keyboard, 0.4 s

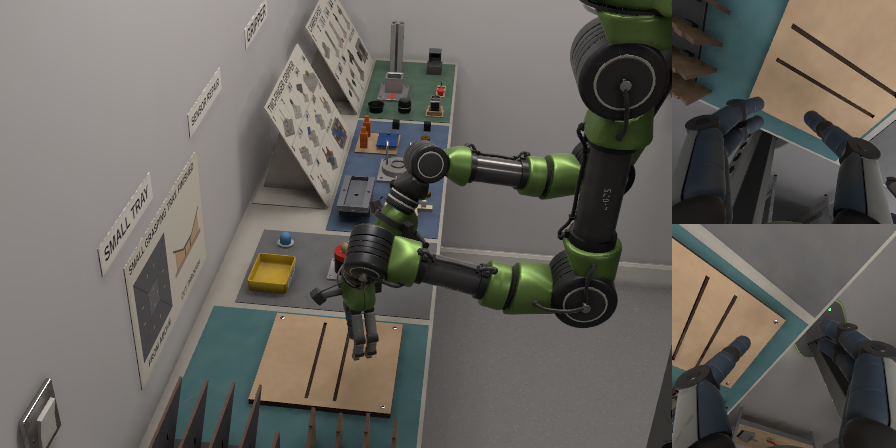R 117 1036 1484, 4 100 3, 82 -5 57, 76, tips 0 -47 145, 12 46 147, -12 46 147. L 39 1049 1283, 2 100 -6, -25 6 97, 44, tips 0 31 145, 12 -30 146, -12 -30 146. Base. Camera 1170, 0 53 85, 100 0 0

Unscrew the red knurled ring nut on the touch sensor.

R> a2 f1 w2 L> a2 f1 w2 B 92 -35 -2.3
